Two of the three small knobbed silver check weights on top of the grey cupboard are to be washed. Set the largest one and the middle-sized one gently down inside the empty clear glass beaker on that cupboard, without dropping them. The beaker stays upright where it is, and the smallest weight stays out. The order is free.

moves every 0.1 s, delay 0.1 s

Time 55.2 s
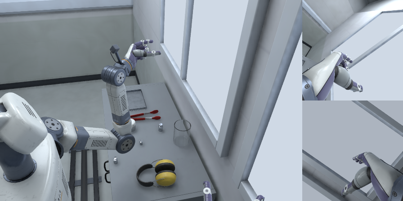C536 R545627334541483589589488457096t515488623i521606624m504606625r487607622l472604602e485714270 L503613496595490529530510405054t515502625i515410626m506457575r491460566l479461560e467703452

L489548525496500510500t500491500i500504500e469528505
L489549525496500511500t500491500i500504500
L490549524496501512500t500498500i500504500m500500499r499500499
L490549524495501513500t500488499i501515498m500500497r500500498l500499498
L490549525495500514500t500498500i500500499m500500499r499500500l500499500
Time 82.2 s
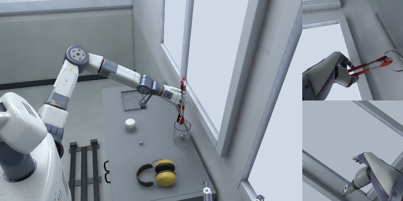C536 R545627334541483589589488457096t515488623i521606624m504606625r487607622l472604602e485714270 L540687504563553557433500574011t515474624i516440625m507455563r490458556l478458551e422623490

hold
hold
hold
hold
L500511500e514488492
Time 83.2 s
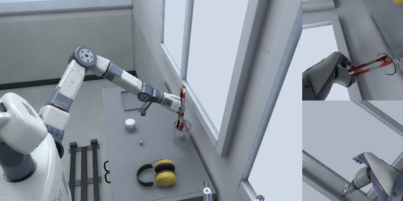C536 R545627334541483589589488457096t515488623i521606624m504606625r487607622l472604602e485714270 L540701504563553557433500574011t515474624i516440625m507455563r490458556l478458551e430623488

L500537499
L499531499
L499523499
L499517500
L500510500
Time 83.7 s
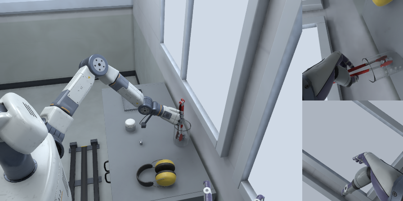C536 R545627334541483589589488457096t515488623i521606624m504606625r487607622l472604602e485714270 L540719504563553557433500574011t515474624i516440625m507455563r490458556l478458551e440631488

L500506499
L500502499
hold
hold
L499500500
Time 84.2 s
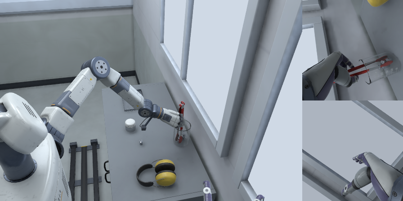C536 R545627334541483589589488457096t515488623i521606624m504606625r487607622l472604602e485714270 L540722504563553557433500574011t515474624i516440625m507455563r490458556l478458551e441633488

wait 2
Lt500485496i502513495r499499500
Lt500489497i502509497
Lt499492498i501507498
Lt499494499i501505499
Lt499495499i500504499m500500501r500501501l501501501
Lt499496499i500503499m500500503r500501502l501501502
Lt499497499i500503499m500501504r500501503l501501503
Li501503499m500501504r500501504
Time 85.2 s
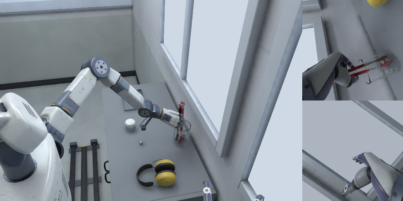C536 R545627334541483589589488457096t515488623i521606624m504606625r487607622l472604602e485714270 L540722504563553557433500574013t515475624i515438626m507456565r490458558l478459553e441633488

Lt500497499i501503499m499501504l500501503
L500495500t500497500r500501503
L500487500m500500503
L500475500r500500502l501500501e491483498
L499463499i500504499l501500501
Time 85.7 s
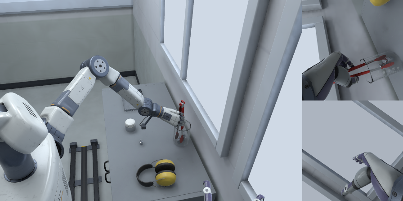C536 R545627334541483590589488457096t515488623i521606624m504606625r487607622l472604602e485714270 L540719504563553557433500574016t515477625i516436626m506457570r490459562l478460556e440632488

L500453499m500500501
L499448499r500500501
L499448500l500500501e475480499
L499454500e477486500
L500468501500499501500m500500501e482495502
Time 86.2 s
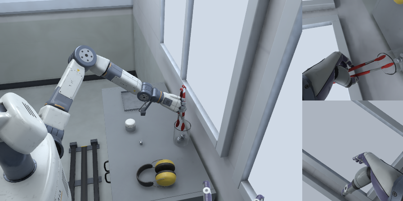C536 R545627334541483590589488457096t515488623i521606624m504606625r487607622l472604602e485714270 L540695504563553557433500574016t515478625i515436626m507457571r490459564l479460557e429621487

L501484501e490500502
L501496500
hold
hold
Lt500494499i500506499
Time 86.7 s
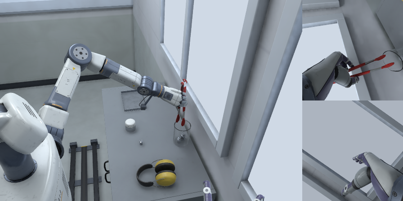C536 R545627334541483589589488457096t515488623i521606624m504606625r487607622l472604602e485714270 L540689504562553557432500574016t515478625i515436626m507457572r490459564l479460558e425620488

Lt500490498i501511498m500499498r500500499l500500499e493512508
Lt501488498i502512497m500500497r500500497l500500498e489518511
Lm500500497
Lt500490498m500500497r500500497l501499498
Li501507498m500500497r500500497l501499498e496507504
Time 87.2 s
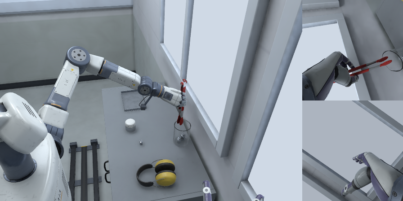C536 R545627334541483590589488457096t515488623i521606624m504606625r487607622l472604602e485714270 L540689504562553557432500574009t516473624i516441625m507457569r490459561l478460556e422624490

Lm500500497l501499498
Li501507498m500500497r500499497l500500498
hold
Lt500492498m500499498r500499498l500500498
hold
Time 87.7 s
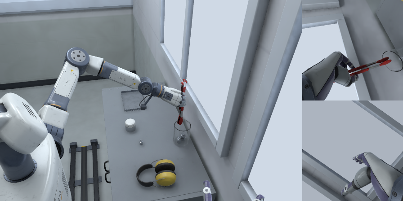C536 R545627334541483589589488457096t515488623i521606624m504606625r487607622l472604602e485714270 L540689504562553557433500574007t515471624i517442625m507456565r490458557l478459553e421626491

hold
Li500507498m500499499r500499499l500499499e497505503
Le497505503
Le497505503
Le497506503
